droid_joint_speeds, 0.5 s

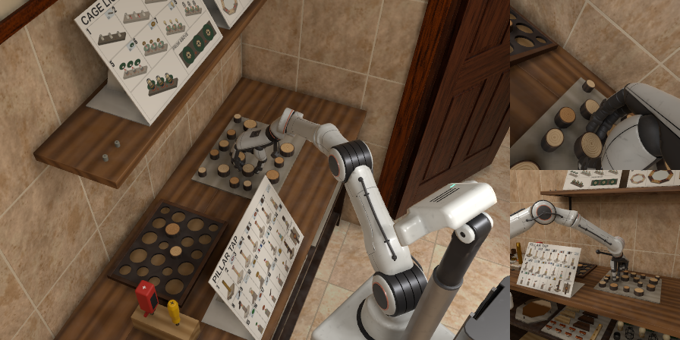R joints 22 56 65 34 48 -94, 818 -166 54, 3 2 -100, 88 47 4, 40, tips 22 35 177, 33 96 178, 9 96 178, -14 57 88, -30 57 79. Torso joints 536. Base. Camera -177 746 1523, 49 -46 -74, -68 -73 1

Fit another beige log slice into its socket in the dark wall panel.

[-0.20, -0.23, 0.22, 0.00, -0.16, 0.25, 0.81, 0.000, 0.000, 0.000, 0.000, 0.000, 0.000, 0.000, 0.000, 0.000, -0.001, 0.003, -0.012, -0.003, 0.003, -0.008, 0.000, 0.000, 0.000, 0.000]
